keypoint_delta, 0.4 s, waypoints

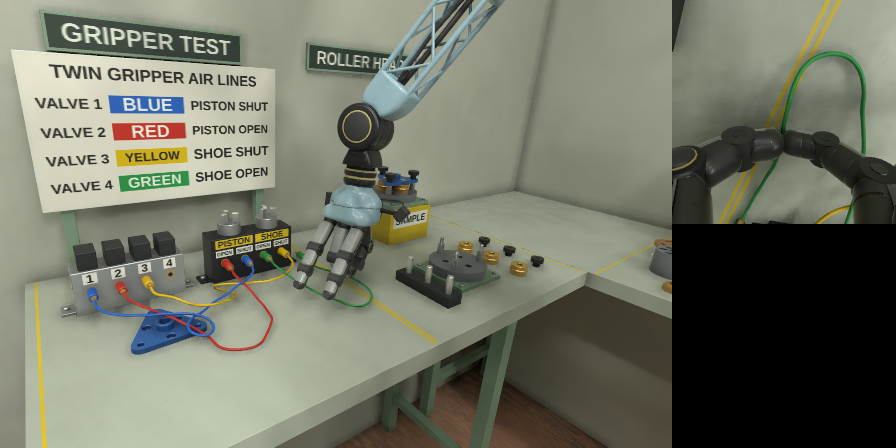R 39 344 704, -7 99 -11, -52 -13 -85, 0, tips 0 -12 158, 30 116 164, 0 7 162, -30 115 164. Camera 369, 2 33 95, 100 -5 0

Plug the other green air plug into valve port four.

R543498455502502504492500500t500510494i500488508m500483489r500487508
